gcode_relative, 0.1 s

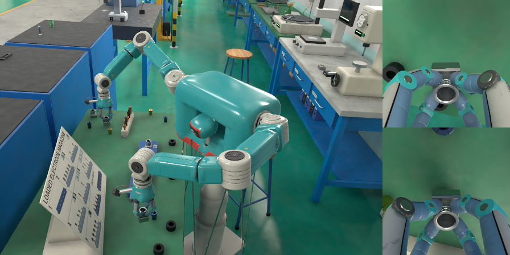R 239 -627 50, 0 2 -100, -93 -38 0, 18, tips 0 -15 122, 15 0 122, 0 17 122, -17 0 122. L 506 109 103, 1 0 -100, 41 -91 1, 18, tips 0 15 122, 15 0 122, 0 -17 122, -16 0 122. Base. Camera 970 796 936, -60 -62 -51, -74 67 7

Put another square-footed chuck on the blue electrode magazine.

T1 G91 G1 X2.3 Y13.7 Z19.0 A-0.4 B-0.1 C-0.5 S3.8
T1 M100 (thumb) 0.0 1.2 -2.2
T1 M100 (index) -2.2 0.0 -3.2
T1 M100 (middle) 0.0 -2.1 -3.2
T1 M100 (ring) 3.1 0.0 -3.2
T2 G91 G1 X0.0 Y0.0 Z0.0 A0.0 B0.0 C0.0 S3.7
